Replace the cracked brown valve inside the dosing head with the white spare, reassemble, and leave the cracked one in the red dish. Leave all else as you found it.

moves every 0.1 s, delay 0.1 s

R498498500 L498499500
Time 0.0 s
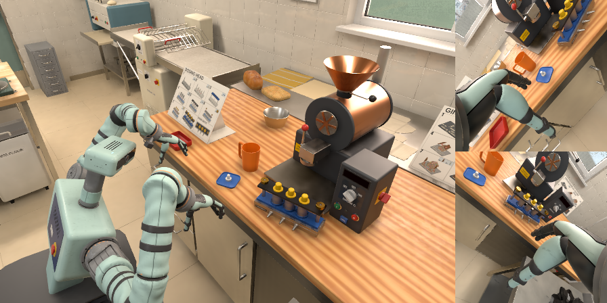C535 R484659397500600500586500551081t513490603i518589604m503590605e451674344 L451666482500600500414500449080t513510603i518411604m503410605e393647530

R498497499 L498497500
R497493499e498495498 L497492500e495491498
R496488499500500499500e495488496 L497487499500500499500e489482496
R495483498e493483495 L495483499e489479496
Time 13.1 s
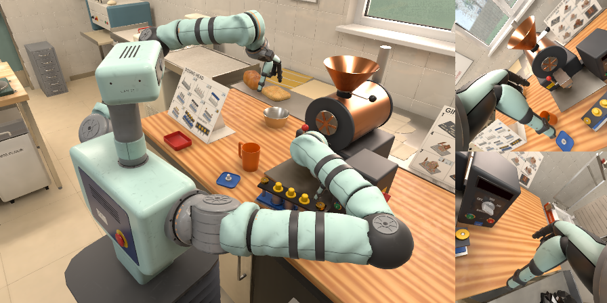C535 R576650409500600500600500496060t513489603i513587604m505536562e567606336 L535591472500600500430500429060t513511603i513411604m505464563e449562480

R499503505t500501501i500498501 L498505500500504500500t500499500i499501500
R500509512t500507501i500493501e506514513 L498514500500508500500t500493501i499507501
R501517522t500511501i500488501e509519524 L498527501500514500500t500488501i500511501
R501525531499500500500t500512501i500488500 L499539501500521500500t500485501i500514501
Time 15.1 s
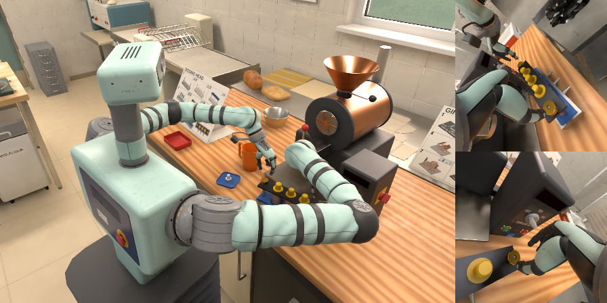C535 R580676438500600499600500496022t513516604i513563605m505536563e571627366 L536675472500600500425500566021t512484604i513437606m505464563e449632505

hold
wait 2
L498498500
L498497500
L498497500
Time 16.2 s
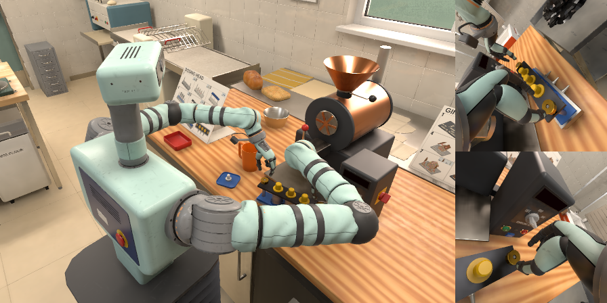C535 R580676438500600500600500496022t513516604i513563605m505536563e571628365 L536676472500600500426500567021t512484604i513437606m505464563e449633505

R498517500 L498518499
R498516501 L498517500
R498513500 L498513500500500500500
R499508500 L498508500
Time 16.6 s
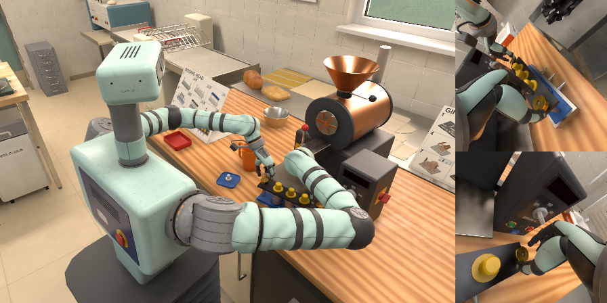C535 R580684438500600499600500496022t513516604i513563605m505536563e570633366 L536683472500600500425500566021t512484604i513437606m505464563e449637504

R499503500t500503500i500498500 L499503499t500497500i500504500
Rt500509500i500492500 L499501499t500491500i500509500
Rt500504500i500495500 Lt500496500i500504499
Rt501508499i501492499m500500499 Lt501488498i501512497m500500498
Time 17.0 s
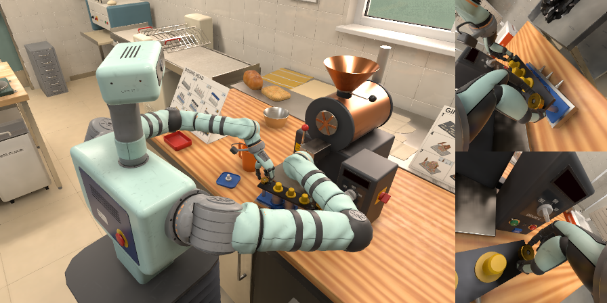C535 R580686438500600499600500497018t513518604i513561605m505536563e569635366 L536686472500600500425500566017t512481604i513440606m505464563e449639504

Rt502518495i502483495m500500497 Lt502479493i503522492m500500497
R499499499500499500500t503528489i504474489 L498498500500499500500t503472489i504528489
R498499499500495500500t503528489i504474489m500500497 L498498500500495500500m500500497
R498498500500476500500t503529489i503473489m500500497 L499498500500476500500t503473489i504528488m500500497
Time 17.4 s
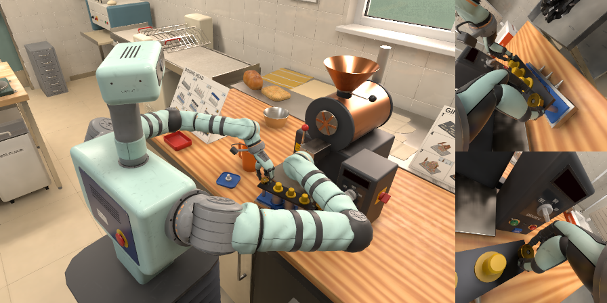C535 R580686438500600499600500497013t513522604i514557605m505536560e569635366 L536686472500600500425500566012t513478604i513442605m506464560e448639504

R499498500500456500500 L499498500500456500500t503474490i501528488
R499498498501446500500m500500497 L498498499501447500500m500500497
R499499499501444500500 L498499500500444500500
R499499500501444500500 L499499502500445499500
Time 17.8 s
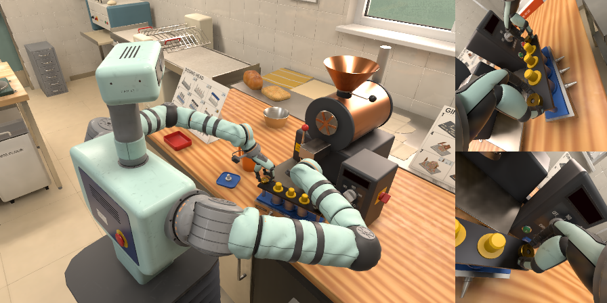C535 R579686438500600499586501551012t515523604i512558605m505536557e570635352 L536686471499600500401499516011t512477604i513442605m506464557e446634506

R498499500500445500500t500527489m500500498 L498498502501446499500t504474490m500500498
R498499500500446501500 L497498502501446500500
R499498500501447501500 L497499502501446500500
R499498500501446501500t500526489i505471488m500501498 L497498501501445501500t500474490m500499499
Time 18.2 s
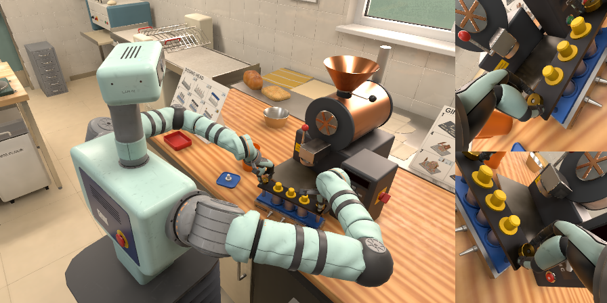C535 R580686438500600498519502598011t515523604i512558605m505536555e569631344 L536686471500600499422499437011t516477604i513442605m506464554e456635500

R498499500501444501500 L497498501501444501500
R497498501501453501500t499515495i502483495m500500499 L497498500502454501500t498485495i503516495
R497498501501475500500t501501500i499498500m500499501 L497498500502476501500t499498500i500501500m500501500
R497498500500493500500t502499500i499501500 L496498500t500501500i500499500m500501501
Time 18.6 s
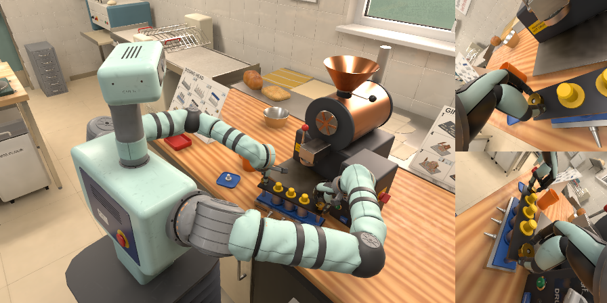C535 R580686438500600500445500584012t513523604i514559605m505537553e570635353 L536686472500600499490499401012t517478604i513443605m506463553e470630488

Rt501499500i500502500 L496498500500500500500i499498500
R498499500499512500500t500499500i500502500 L497498500500512500500t500501500i500498500
R499499500499535499500t501499500i500502500 L498499500500535500500t499501500i500498500
R498498500500551499500t500495500i500504500m500500503 L498499500499551500500t497505500i500496500m500500503
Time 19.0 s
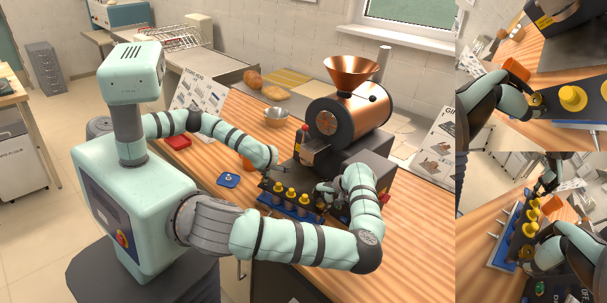C535 R580686438500600499446500584016t514520604i512561605m505536554e570636352 L536686472500600500488500401016t518480605i512440605m506464554e470630488

R497497500501553499500t499495500m500500505 L498498500500554500500t497505500i500497500m500500505e465513528
R497497500501551500500m500500505 L498498500500553499500t497503500i500499500m500500505
R497498500501552500500i500499500m500500505 L498499500499553499500m500500505
R499499501501553499500t499500500 L499500500499553500500t498500500
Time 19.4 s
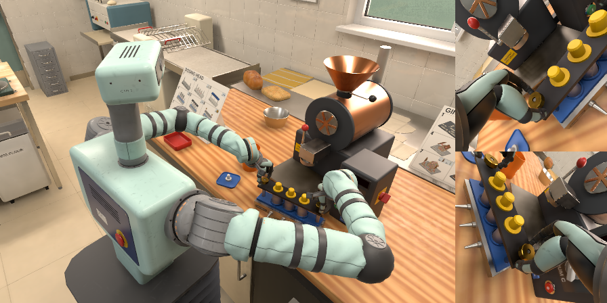C535 R579686438500600498521502598022t514516604i512564605m505536558e569629344 L535686472499600500422499438021t515484605i513437605m506464559e456635500

R500498501501554499500m500500503 L500498500499555499500
R499498500500556499500 L499498500499556499500
R499498500499556498500 L499497501499556499500
R499497501499555498500t500501500i501499500 L500497501499555499500t500499500i500501500m500500501
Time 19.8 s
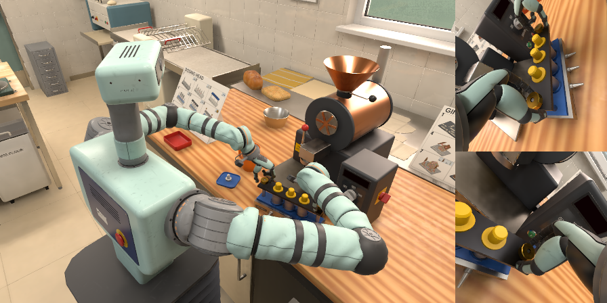C535 R579687438498600500586502551021t513516604i512563605m505536562e570632352 L535687471498600501401498516021t513485605i513437605m506464562e446635506

R499497501499539498500t500507500i501493500 L500497500498539498500t500493500i500507500
R498497500499516498500t500509500i501491500 L499497499498516498500t500491500i500509500
R498498499t500509498i501491498m500501499 Lt500491498i501508498m500500499
Rt501518495i502483495m500500498 Lt501484495i503517495m500500498
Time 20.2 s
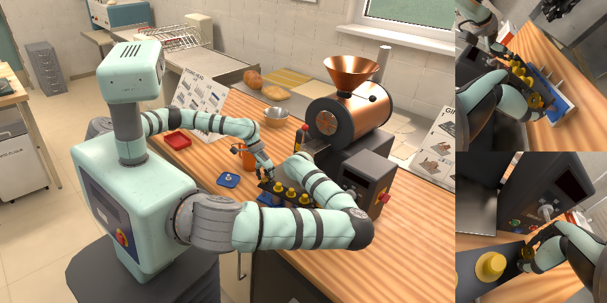C535 R580686438500600500600500497015t513519605i513559606m505536562e570633365 L536686472500600500425500566015t513480605i512440606m506464562e448637504

Rt503527490i504474489m500500497 Lt503475490i505526489m500500497
R498497500500499500500t503527490i504474489 L499498500500499500500t503475490i504526489m500500497
R498497499500484500500t503529489i505472489m500500497 L498498499500484500500t504474490i500528489m500500497
R498498498500462500500m500500497 L497497498501462501500t509475490m500500497
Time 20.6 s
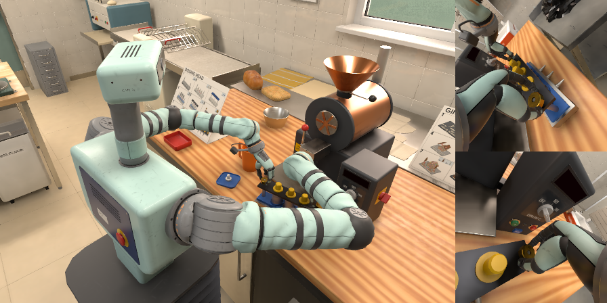C535 R580686439500600500600500497013t513521604i512557605m505536560e570633366 L536686472500600500424500565009t508476603i525445604m506464560e448637504

R499498498500450500500 L498497498501450500500t512475490i493526489e494493505
R499498499500447500500t501527489i505471488m500500497 L499498500500447499500t511475490i500528488m500500497e502509497
R499498500500446501500 L499498501500447499500
R498498500500446501500 L499498500500447499500
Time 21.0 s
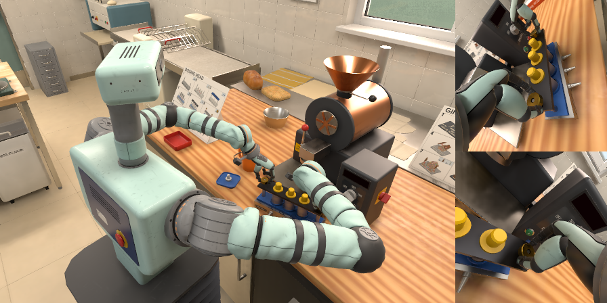C535 R580686438500600499580501561012t515523604i513558605m505536556e570633350 L535686472499600500400499504011t512476604i516441606m506464556e446635506

R499498499501447501500m500500498 L499498500501446500500m500499498
R499498499501448501500 L499498500501447500500
R499498500501449501500 L499498499501448500500
R499498500501447501500i503471488m500501499 L499498499501446500500e537489470
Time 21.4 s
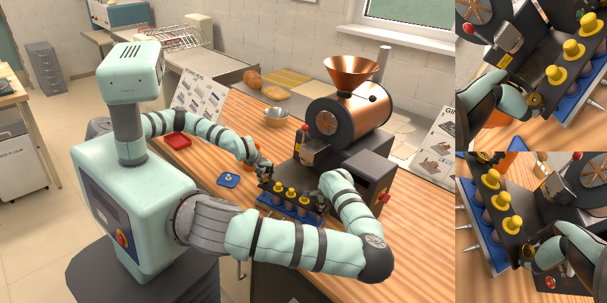C535 R579686438500600498510502599012t513523604i514558605m506536554e569629344 L536686472500600499428499430012t516477604i516442605m506463554e457636499

R499498500501445501500t502523492i502475490 L499498500501445501500t502477492i501524491m500499499e539478466
R498498501501461501500t501510497i501489497 L499498500501462501500t501490497i500510497m500500499
R498498501500485501500t499500500i502500500m500499501 L498498500502485500500t499500500i501500500m500500501
Rt499499500i502501500 L497498500501497500500t500501500i501499500m500501501
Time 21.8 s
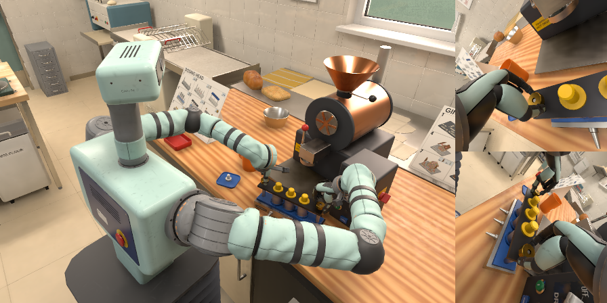C535 R580686438500600500442500582013t514523604i512558605m505537553e570634353 L536686472500600499493499400013t517478604i514442605m506462553e471630487

R498498500499502500500t498499500i501502500 L498498500500502500500t500501500i501498500
R498498500499520500500t499499500i501502500 L498498500500521500500t500502500i500498500
R499498500500544499500t499496499i500504500 L498499500500544501500t500503500i500496500
R498498499500553499500t500494500i500504500m500500504 L498498500500553500500
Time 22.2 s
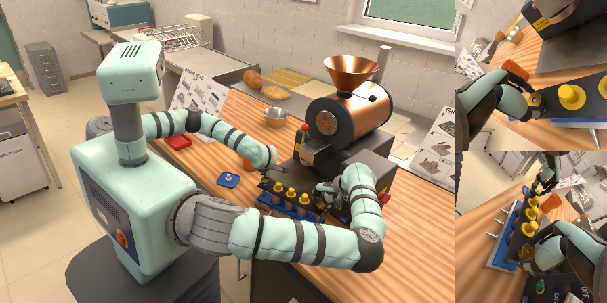C535 R580686438500600499451501587016t513520604i514561605m506536554e570634351 L536686472500600500482500402016t516480604i516439605m506463554e469631489

R497497499501552500500t500496500i499503500m500500505 L497498500500552499500t500503500i500499500m500500501
R497498500501551500500i499500500m500500505 L498498500499551499500t498503500i499501500m500500504
R498498501501550499500m500501505 L499499501499551500500t497502500i498501500m500500505
R499498501500551499500 L500499501499552500500m500500505
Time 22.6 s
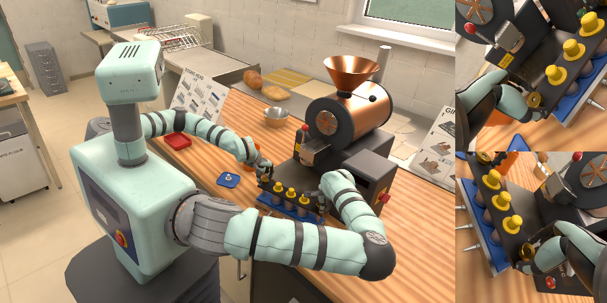C535 R579686438499600499528502596022t513515604i513565605m506536558e570627344 L535686471499600500417499444020t516483604i515437605m506463555e454636501

R499498501500554499500 L499499500499554499500m500500504
R499498501500556499500 L499498501499556499500
R499498501500556498500 L499498501499556499500i499500500m500500502
R498498500499552498500t500503500i500497500 L499497500498551499500t499498500i499503500m500500502
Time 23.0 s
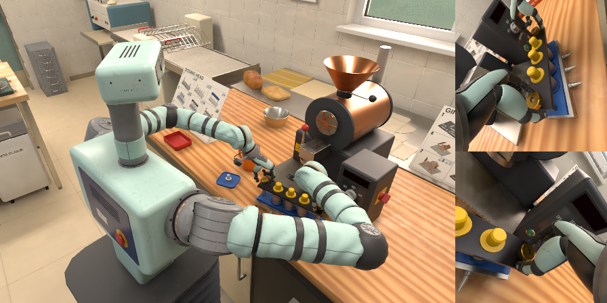C535 R580686438498600500589502545022t513515604i513564605m506537562e570630354 L535686472498600501403498522021t514484604i513437605m506463561e446635506

R498498500499532498500t500508500i500491500 L500497500498532499500t499492500i499508500
Rt500504500i500495500 Lt499498500i500504500
Rt501508499i501492498m500500499 Lt501490498i502511497m500500499
Rt501518495i502482494m500500497 Lt502482494i503520493m500500497
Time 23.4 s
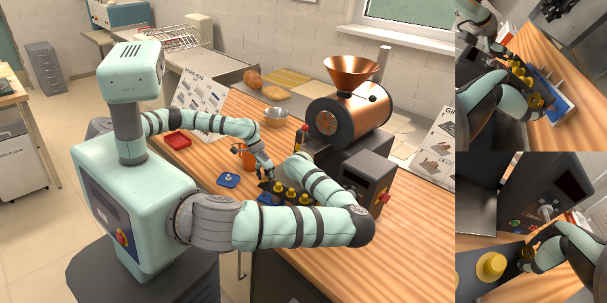C535 R580686439500600500600500497016t513519604i513559606m506537562e570631366 L536686472500600500425500566015t513480604i512440606m506464562e449637504

Rt503528490i504473489 Lt503474490i504526489
Rm500500497 Li504525490m500500497
Rt502528489i505473489m500500497 Lt502476492i504524492m500500497
Rt502521493i504479493 Lt501485496i503517495
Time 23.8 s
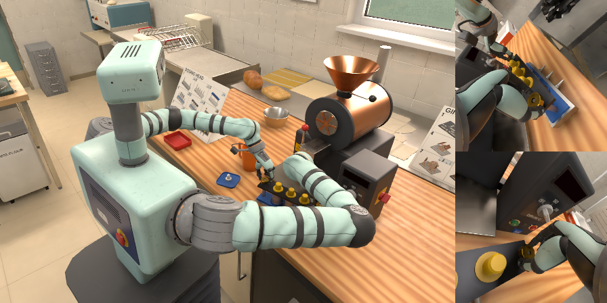C535 R580686438500600500600500498013t513521604i512557605m506537559e570631366 L536686472500600500425500566012t513478604i513442605m506463559e449637504

R498497499t500513497i502487497m500500497 Lt502484495i501518494m500500497
R498497498t500512497i502487497 Lt502489497i502513497
Rm500500498 Lt502487497i501514497m500500497
Rt500514496i502485495m500500498 Lt502489497i501513497
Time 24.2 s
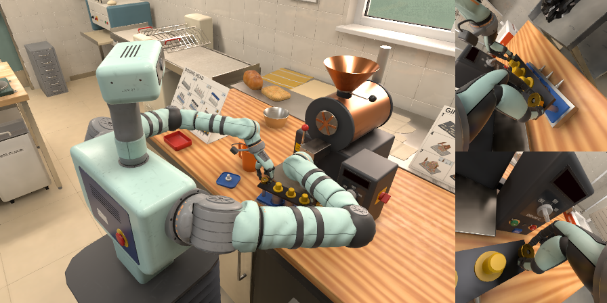C535 R580686438500600500600500498014t514521604i513558605m506537556e570631366 L536686472500600500425500566013t512478604i513442605m506463556e449637504

Rt500517495i502482494m500500498 Lm500500498
Rt500520494i503479493m500501498 Lm500499498
R498497499500488500500t500521493i503478492 L498498500500488500500t502490498i502511497
R498497499500467501500 L498498500501466500500t502491498
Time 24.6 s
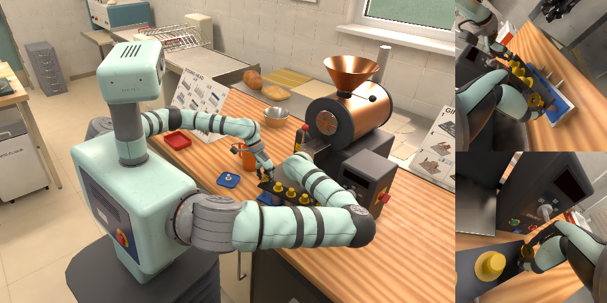C535 R580686438500600500600500498013t514521604i513558605m506537553e570631366 L536686472500600500425500566013t513478604i512441605m506463553e449637504

R498498499500452501500t500520494i503479493 L497498499501452500500t501490498
R498498498500447500500t500519494i504480493 L497498498500447499500t501489497i502513497e501495501
R498497498501446500500t499518495i503481494 L498498499500447499500t501488497i502515496
R498498499501447500500t499517495 L498498500500448499500t502487496i502517495
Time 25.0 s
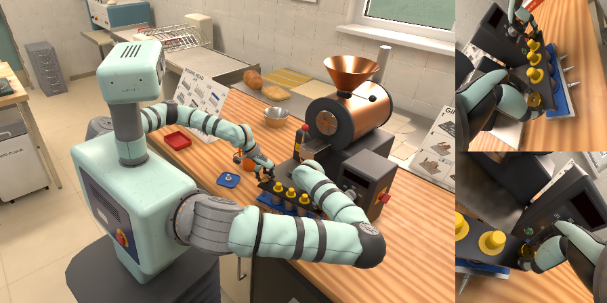C535 R580686438500600499582501557013t514522604i514558605m506538553e570631351 L536686472499600500400499508013t512477604i513441605m506462552e447633506

R498498499500448500500t500516495i501481494 L498498499500448499500t503485495i502519494
R499498499501448501500 L499498499501448500500i502518495
R499498499501449501500 L499498500501449500500t502485496
R500498499501448501500t500515496 L498498499501447500500
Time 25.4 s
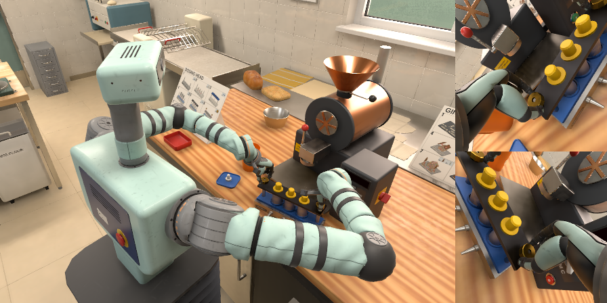C535 R579686438500600498516502599013t513523604i512559605m506538553e570627344 L536686472500600499425499434013t514478604i513442605m506462552e457633500

R499498500500444501500 L498498499501444501500e539483465
R498497500501455501500t500507498i502490498 L498498499501456501500t500492498i500508498
R498497500501478501500t500501500i500500501 L498498499502479500500t500500499i499500500
Rt500499500i500501500 Lt500501500i500499500
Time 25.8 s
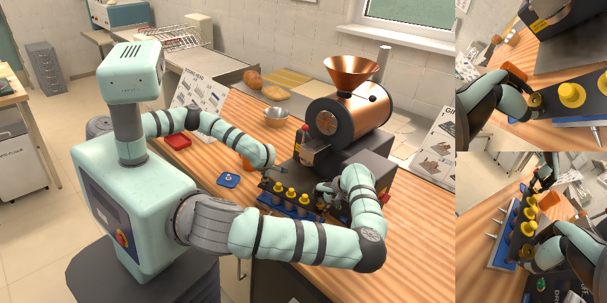C535 R580686438500600500444500583014t513522604i512559605m506538553e570633353 L536686472500600499490499400014t513479604i513442605m506462552e471628488

Rt500499500i500501500 L497497500t501501500i501498500
R498498500500514499500t500498499i500502499 L498498500500513500500t501502500i501498500
R499499500500538499500t500498500i500503500 L499499500499537500500t500502500i500498500
R499498500500551499500t500497500i500503500 L498499500499551500500t500502500i500498500
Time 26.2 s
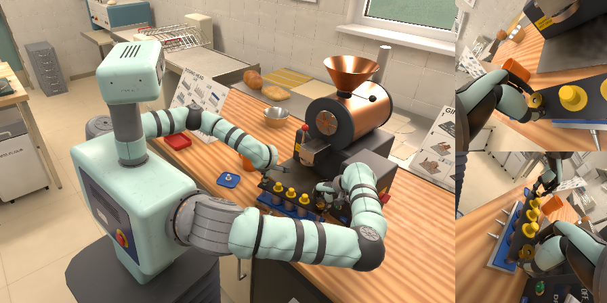C535 R580686438500600499447501585017t513520604i512561605m506538553e570633352 L536686472500600500487500401017t514481604i514440605m506462552e470628488

R497497500501551500500i500502500 L497498500500552500500t500502500i500499500m500500501
R497498500501549500500t500497500i501500500m500499504 L498498500500550499500i500499500m500501505
R498499500500550500500m500498506 L499499500500550499500t499502500
R499498500501551499500m500498506 L499499500499551499500m500500505
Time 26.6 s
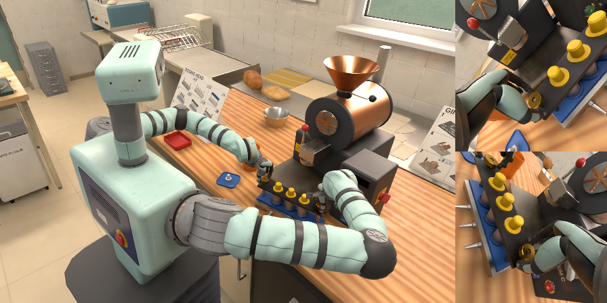C535 R579686438500600499521501598021t513517604i512564605m506538553e570626344 L535686472499600500422499438020t514483604i513438605m506463554e456634500

R499498501501553499500m500500505 L499499500499553500500i499500500m500500504
R499498501500555499500m500501504 L499498501499555500500
R499498500499555498500 L499498501499555499500
R499497500499554498500 L499498501498554499500m500500501
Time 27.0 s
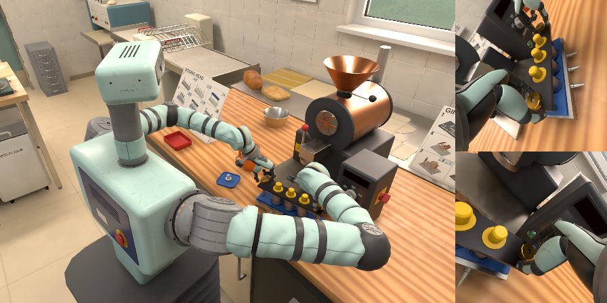C535 R579686438498600500585501552021t513516604i513563605m506536560e571629352 L535686472498600501401498514021t513484604i513437605m506463560e447634506

R499497500499541498500t500505500i500494500 L499497500498541499500t500495500i500505500m499500502
R498498500499519499500t500510500i500489500 L499497499498519499500t500489500i500511500
R498498499t500504500i500496499 Lt500498500i501503500
Rt501509498i501491497m500500498 L499498498500500500500t500495499i501507498m500500499
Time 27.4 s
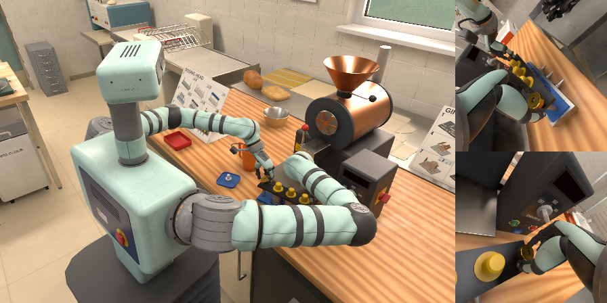C535 R580686438500600500600500497016t513519604i513559606m506537562e570629366 L536686472500600500425500566016t513480604i512439606m505464561e449636505

Rt501515496i502485495m500500497 Lt501490497i502513496m500500497
Rt501513496i502486496 L498499500t501491498i501510497
R498498500500488500500t500507498i501492498m500500497 L498499500500487500500t501493499i501507499m500500497
R499498500500466500500t500505499i501494499 L498499501500466500500m500500497
